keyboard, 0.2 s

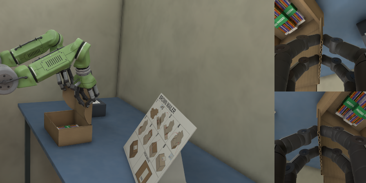R -182 405 1324, 12 94 31, -92 -1 39, 0, tips 18 -7 144, 18 5 144, -18 6 144, -18 -6 144. L -316 406 1552, 33 94 -4, 11 1 99, 0, tips 18 7 144, 18 -5 143, -18 -6 144, -18 6 144. Base. Camera 603, 2 25 97, 100 -9 0

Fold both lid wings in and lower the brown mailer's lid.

R> a12 w8 e20 l1 L> d1 f1 s15 q20
